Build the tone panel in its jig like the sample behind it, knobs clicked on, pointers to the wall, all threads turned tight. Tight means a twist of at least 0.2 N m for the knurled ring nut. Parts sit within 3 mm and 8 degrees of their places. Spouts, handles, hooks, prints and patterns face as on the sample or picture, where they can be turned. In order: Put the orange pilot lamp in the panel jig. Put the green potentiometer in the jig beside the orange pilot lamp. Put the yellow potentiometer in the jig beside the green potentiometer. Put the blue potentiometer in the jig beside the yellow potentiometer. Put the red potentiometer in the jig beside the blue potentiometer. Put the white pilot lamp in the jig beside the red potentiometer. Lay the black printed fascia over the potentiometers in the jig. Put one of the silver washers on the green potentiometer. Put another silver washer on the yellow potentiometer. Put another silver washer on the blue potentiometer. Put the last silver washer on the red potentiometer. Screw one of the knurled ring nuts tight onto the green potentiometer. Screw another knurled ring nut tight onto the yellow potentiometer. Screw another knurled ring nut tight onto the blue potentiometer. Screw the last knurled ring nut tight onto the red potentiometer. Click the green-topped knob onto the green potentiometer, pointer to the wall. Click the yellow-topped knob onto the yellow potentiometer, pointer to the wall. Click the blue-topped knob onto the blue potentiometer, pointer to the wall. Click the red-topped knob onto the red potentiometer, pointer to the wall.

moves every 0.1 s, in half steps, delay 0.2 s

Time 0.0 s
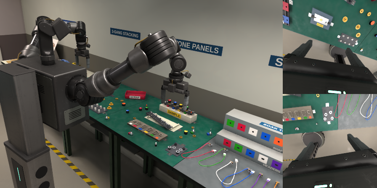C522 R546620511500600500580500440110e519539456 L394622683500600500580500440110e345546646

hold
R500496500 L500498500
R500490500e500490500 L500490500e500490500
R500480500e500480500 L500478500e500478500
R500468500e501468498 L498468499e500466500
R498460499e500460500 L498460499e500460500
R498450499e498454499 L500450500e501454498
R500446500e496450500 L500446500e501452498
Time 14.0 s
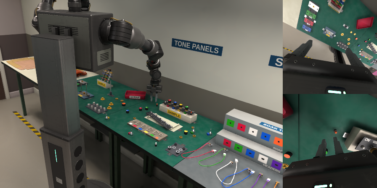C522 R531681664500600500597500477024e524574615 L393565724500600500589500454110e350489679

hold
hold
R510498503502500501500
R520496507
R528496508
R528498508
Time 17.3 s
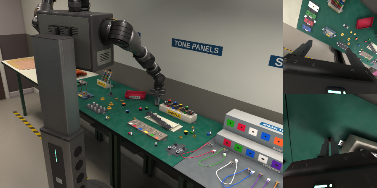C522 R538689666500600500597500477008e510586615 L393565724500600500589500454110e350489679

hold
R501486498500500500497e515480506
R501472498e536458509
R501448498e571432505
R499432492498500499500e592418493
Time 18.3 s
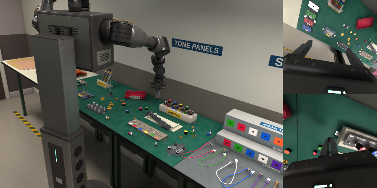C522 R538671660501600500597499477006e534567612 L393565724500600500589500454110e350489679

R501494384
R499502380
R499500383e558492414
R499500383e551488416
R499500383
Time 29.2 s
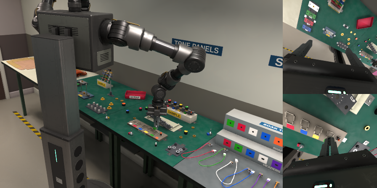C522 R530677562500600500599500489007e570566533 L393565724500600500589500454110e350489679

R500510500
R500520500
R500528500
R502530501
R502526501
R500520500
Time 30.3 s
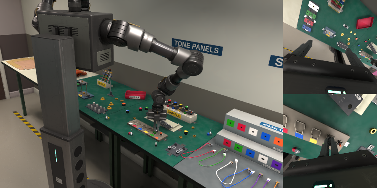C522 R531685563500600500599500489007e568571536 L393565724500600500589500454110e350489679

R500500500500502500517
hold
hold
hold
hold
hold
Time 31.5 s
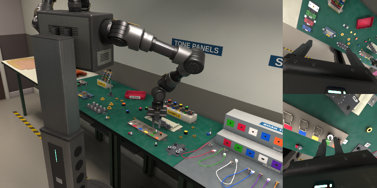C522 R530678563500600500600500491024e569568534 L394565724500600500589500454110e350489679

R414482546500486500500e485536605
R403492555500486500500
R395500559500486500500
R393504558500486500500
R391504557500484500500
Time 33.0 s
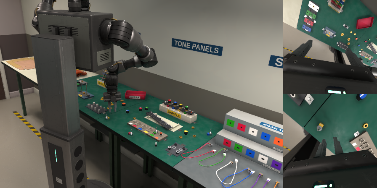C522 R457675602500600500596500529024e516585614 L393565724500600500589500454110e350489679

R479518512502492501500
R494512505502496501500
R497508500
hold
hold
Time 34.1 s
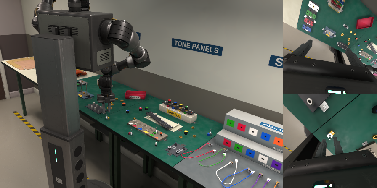C522 R449679607500600500593500536024e505587617 L393565724500600500589500454110e350489679

R500538500
R500530500
R500520500
R500510500
hold
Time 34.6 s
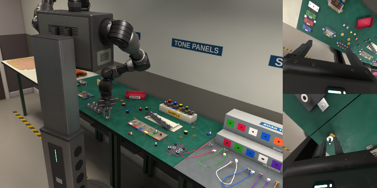C522 R449687607500600500593500536024e505592614 L393565724500600500589500454110e350489679

hold
R500500500500500500476
hold
hold
hold
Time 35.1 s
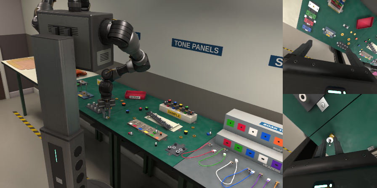C522 R449688607500600500593500536022e505592613 L393565724500600500589500454110e350489679

hold
hold
R501488498
R505472496500498500500
R523460489500488500500
R543456479500474500500
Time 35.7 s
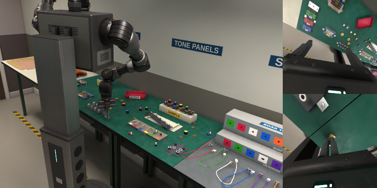C522 R449688607500600500593500536007e505592613 L393565724500600500589500454110e350489679

R569462466500448500500e560458502
R591472457498424499500e578456492
R603480451498408499500e600476462
R604486450500400500500e612488436
R605490448500396500500e618494413
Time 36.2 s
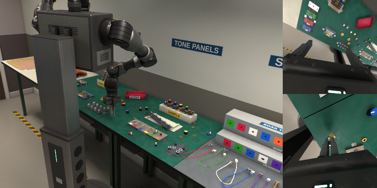C522 R462678600500600500575500566007e517583614 L393565724500600500589500454110e350489679

R606492446500394500500
R603492447500396500500
R600490452500398500500
R599490453500400500500
R596490454500402500500
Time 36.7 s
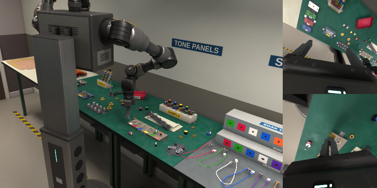C522 R489675587500600500495500600007e546579593 L394565724500600500589500454110e350489679

R593494454500402500500e570452390
R589498456500404500500e556454397
R576504464502402501500e539474392
R555512473502398501500e524504386
R537516483501404498500e509520410
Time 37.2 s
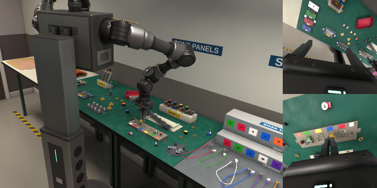C522 R513673576500600500421500561007e566568566 L394565724500600500589500454110e350489679

R520514490501422498500
R508508496500446500500
R500504500500470500500
R499502502500488500500
hold
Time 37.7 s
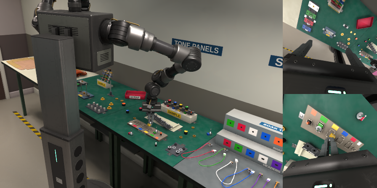C522 R522676571500600500400500494007e569569549 L394565723500600500589500454110e350489679

hold
hold
R500510500
R498520499
R498528499
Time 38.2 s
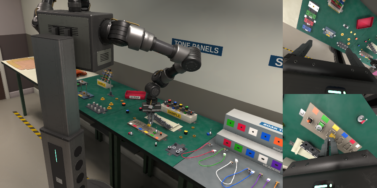C522 R522677571500600500401500488007e569569549 L394565723500600500589500454110e350489679

R497532498500498500500
R498526499
R498520499
R500512500
R500508500
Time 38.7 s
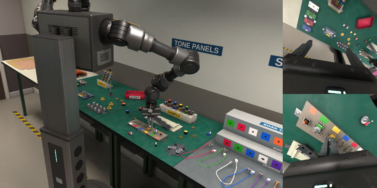C522 R521683571500600500401500488007e567573549 L394565724500600500589500454110e350489679

hold
hold
R500502500500500500517
hold
hold
hold
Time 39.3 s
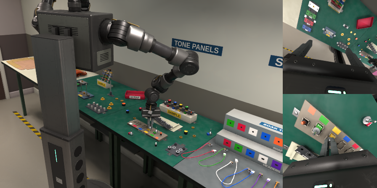C522 R522685571500600500401500488007e567574549 L393565724500600500589500454110e350489679

hold
hold
R500486500
R500472500500498500500
R503454500500494500500
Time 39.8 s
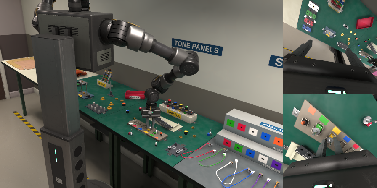C522 R522685571500600500401500488024e566575549 L393565724500600500589500454110e350489679

R511444498500490500500
R531448498500488500500
R557462497500486500500e518448466
R584478497500484500500
R602490496500484500500
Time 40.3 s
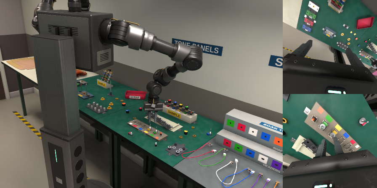C522 R526674571500600500402500481024e570567546 L393565724500600500589500454110e350489679

R611498494500486500500
R612502496500486500500
R611504497500484500500
R614504497498484499500
R612504496498484499500
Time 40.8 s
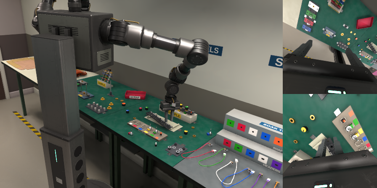C522 R552672570500600500405500467024e572557533 L394565723500600500589500454110e350489679

R612504496500486500500
R614504497501486498500
R614504497501484498500
R611504497501484498500
R611504497500484500500
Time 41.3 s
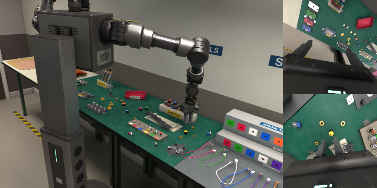C522 R581673569500600500411500455024e572555531 L394565724500600500589500454110e350489679

R607508496500486500500
R601514497498486499500
R582518496500486497500
R561520498500486497500
R535518496500490497500
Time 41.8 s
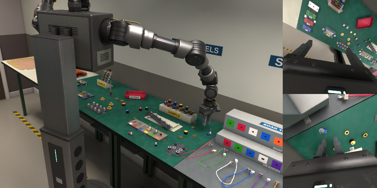C522 R608676568499600500418499443024e572560542 L394565724500600500589500454110e350489679

R517516500501492498500
R506510499
hold
hold
R500500500
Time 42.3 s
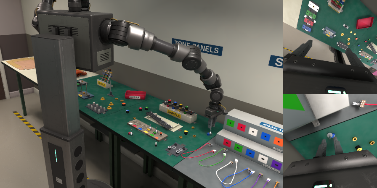C522 R615679568500600501422500437024e569568550 L393565724500600500589500454110e350489679

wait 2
R500512497
R500524497
R500534497
R501538498498500499500
R500532500
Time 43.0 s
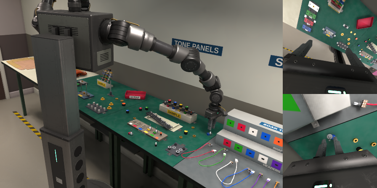C522 R615683568500600500422500437024e568570551 L393565724500600500589500454110e350489679

R500520500
R501510498
hold
R500502500
hold
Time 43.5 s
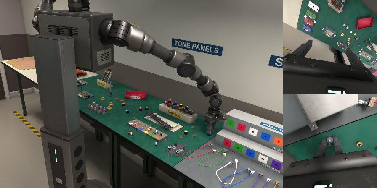C522 R615688568500600500422500437024e564579555 L393565724500600500589500454110e350489679

R500500500500500500476
hold
hold
hold
hold
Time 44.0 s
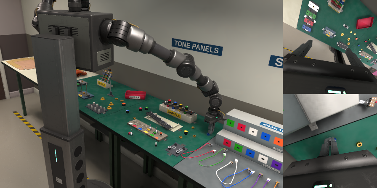C522 R615689568500600500422500437007e563580555 L393565724500600500589500454110e350489679

hold
R497488500
R494474501
R476458502500498500500
R449454505499496502500
R421458509500492503500
R399470513502488501500
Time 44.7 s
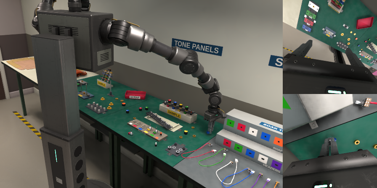C522 R614684568501600500422500437007e568572551 L394565724500600500589500454110e350489679

R385478515502484501500
R382484515499482502500
R382488515499480502500
R383490514499480502500
R381490514500480503500
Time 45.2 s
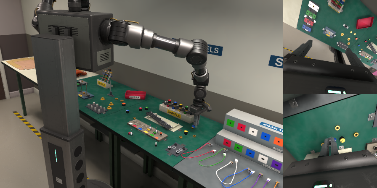C522 R589677571501600500430500429007e572557537 L393565723500600500589500454110e350489679

R383488514500480503500
R383488514502480501500
R382488515500482500500e499508532
R383490514500482500500e497514545
R385490515499482502500
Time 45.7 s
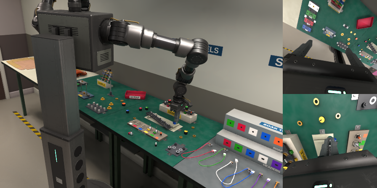C522 R559674574500600500444500417007e572557536 L394565724500600500589500454110e350489679

R385490515499480502500
R386492513500480500500
R390500511500480500500
R399510513500482500500
R426522510499482502500e471540570
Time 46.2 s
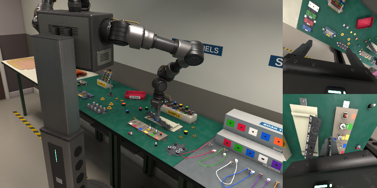C522 R530671578500600500458500409007e570563550 L394565724500600500589500454110e350489679

R452528505499482502500e476532547
R479524502500486500500
R493516500500490500500
R498508499
R500504497502498501500
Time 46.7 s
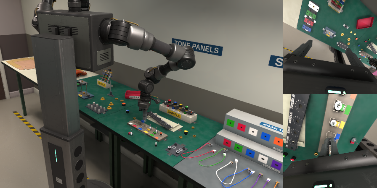C522 R513676580500600500473500404007e564572565 L393565724500600500589500454110e350489679

hold
R502500501
hold
hold
hold
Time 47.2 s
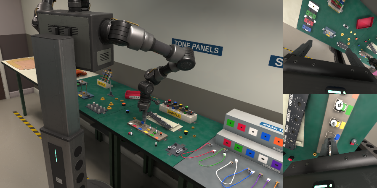C522 R512677580500600500475500403007e564573564 L393565724500600500589500454110e350489679

R500510500
R500520500
R500528500
R500528500500498500500
R500526500
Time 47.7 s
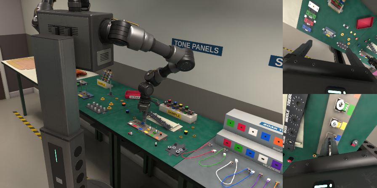C522 R513680580500600500475500403007e564574564 L393565724500600500589500454110e350489679

R500520500
R500512500
R500506500
hold
R500502500
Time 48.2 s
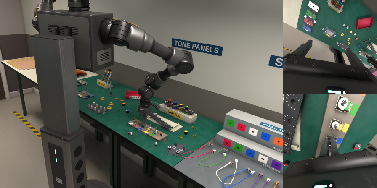C522 R513685580500600500476500403007e562577564 L394565724500600500589500454110e350489679

hold
hold
R500500500500500500517
hold
hold
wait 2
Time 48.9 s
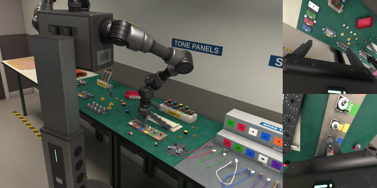C522 R513685580500600500476500403024e562578564 L393565724500600500589500454110e350489679

hold
R500490500500508500500
R500476500500520500500
R498456499500534500500
R495444496500546500500
R485448484500552500500
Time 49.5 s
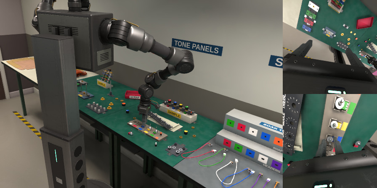C522 R513681580500600500463500407024e563575563 L394565724500600500589500454110e350489679

R472462470498554499500e500496510
R454482451498556499500e491518516
R441498439500556500500e479538515
R435510433500556500500e471556509
R437518437500556500500e466562505
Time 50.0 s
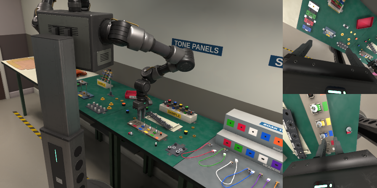C522 R506673573500600500428500431024e564574564 L393565724500600500589500454110e350489679

R451524449500556500500
R467526464500556500500
R484522481500548500500
R493516492500536500500
R498508499500522500500
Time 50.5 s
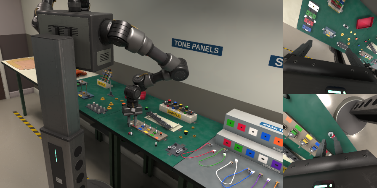C522 R493678560500600500404500473024e557588564 L393565724500600500589500454110e350489679

R499504502
hold
R498500499500500500500
hold
hold
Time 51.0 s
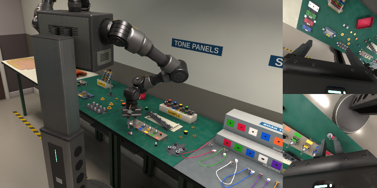C522 R493679559500600500401500486024e556590562 L393565724500600500589500454110e350489679

hold
R500512500
R500524500
R501534498
R501538498
R501530498
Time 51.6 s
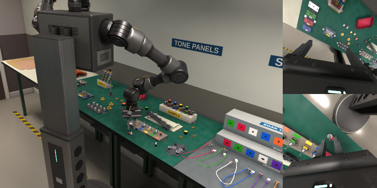C522 R493682559500600500401500486024e556591560 L393565724500600500589500454110e350489679

R500518500
R499508502
R499504502
hold
hold
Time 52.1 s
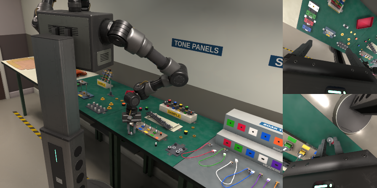C522 R493688559500600500401500486024e555593555 L394565724500600500589500454110e350489679

R498500499500500500476
hold
R500500500
hold
hold
hold
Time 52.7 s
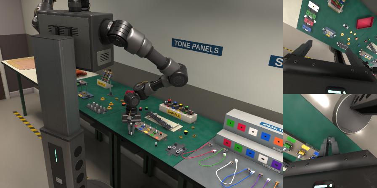C522 R493688559500600500401500486008e555593555 L393565724500600500589500454110e350489679

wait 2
R500486500
R502472504500496500500
R507458520500480500500e506474542
R514450542500458500500e506462569
R525452571500434500500e507448582
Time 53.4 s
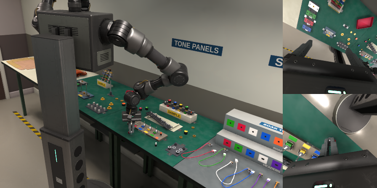C522 R493686559500600500401500485007e556592556 L394565724500600500589500454110e350489679

R534460589498414499500
R536472596498406499500
R533484591498404499500
R527498572500404500500
R519508551500402500500
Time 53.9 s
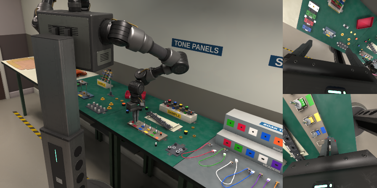C522 R499675577500600500427500432007e558580574 L393565724500600500589500454110e350489679

R511512525502408501500e498488513
R505510511502420501500
R500506503500444500500
R500504500500472500500
hold
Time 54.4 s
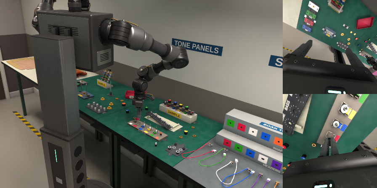C522 R504676589500600500499500400007e557574579 L394565724500600500589500454110e350489679

hold
R498500499
hold
hold
hold
R500510500
